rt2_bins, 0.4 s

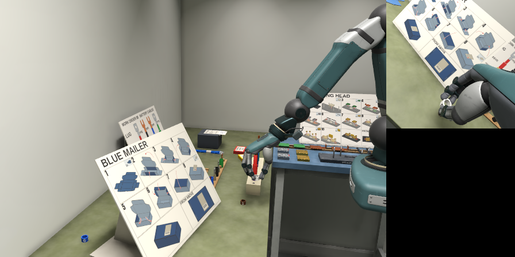R 428 192 941, -3 11 -99, 96 28 0, 10, tips 15 33 124, 25 56 126, 7 59 125. Base. Camera 215 1156 1339, 40 -88 -25, -91 -41 0

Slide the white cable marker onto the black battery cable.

0 144 66 160 127 128 90 255 129 128 128 128 128 128 128 128 128 128 128 128
